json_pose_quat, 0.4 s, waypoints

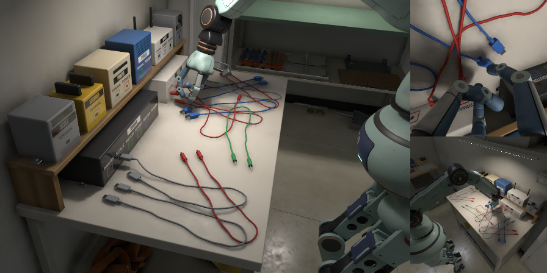R 614 -93 46, 22 28 -94, 58 73 35, 36, tips 0 28 103, 21 12 147, -22 12 146. Base. Camera 324 915 565, 19 -82 -54, -97 -25 4
{"arm": {"position": [0.614, -0.093, 0.046], "rotation": [0.059, 0.326, 0.928, 0.169], "gripper": 0.036, "thumb": [0.000, 0.028, 0.103], "index": [0.021, 0.012, 0.147], "middle": [-0.022, 0.012, 0.146]}, "base": [0.000, 0.000, 0.000]}

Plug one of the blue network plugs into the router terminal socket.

{"arm": {"position": [0.606, -0.085, 0.007], "rotation": [0.053, 0.295, 0.939, 0.171], "thumb": [0.000, 0.028, 0.102], "middle": [-0.022, 0.012, 0.147]}}
